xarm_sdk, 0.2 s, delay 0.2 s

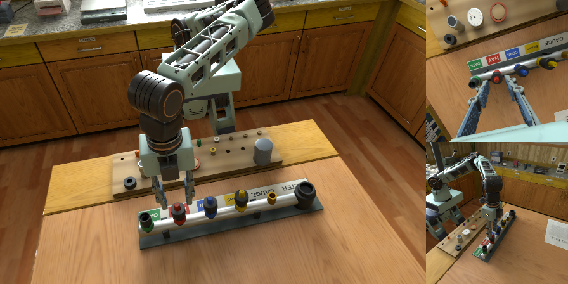R 594 -145 144, 0 0 -100, 3 100 0, 43. Base. Camera 976 -139 694, -69 15 -71, 23 97 -2
arm.set_servo_cartesian([594.5, -145.0, 143.9, -179.9, 0.0, 178.3])
arm.set_gripper_position(267)
base.move(0.0, 0.0, 0.0)

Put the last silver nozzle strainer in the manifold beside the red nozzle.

arm.set_servo_cartesian([545.1, -113.8, 157.9, -179.8, 0.2, 222.5])
arm.set_gripper_position(180)
